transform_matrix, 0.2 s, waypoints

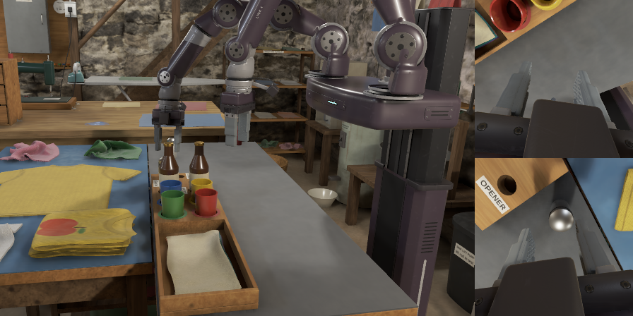R 541 -305 112, 5 14 -99, 92 -38 -1, 53. L 382 18 218, 0 0 -100, -65 -76 0, 55. Base. Camera 623 1090 486, -21 -94 -28, -98 21 3
right matrix: 0.377 0.925 0.052 0.541 0.914 -0.380 0.143 -0.305 0.152 -0.006 -0.988 0.112; gripper: 0.053
left matrix: 0.756 -0.655 0.000 0.382 -0.655 -0.756 -0.001 0.018 0.000 0.001 -1.000 0.218; gripper: 0.055
base: 0.000 0.000 0.000

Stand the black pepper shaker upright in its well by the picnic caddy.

right matrix: 0.343 0.938 0.057 0.549 0.924 -0.348 0.159 -0.305 0.169 -0.002 -0.986 0.104
left matrix: 0.805 -0.593 -0.001 0.375 -0.593 -0.805 0.000 0.029 -0.001 0.001 -1.000 0.217
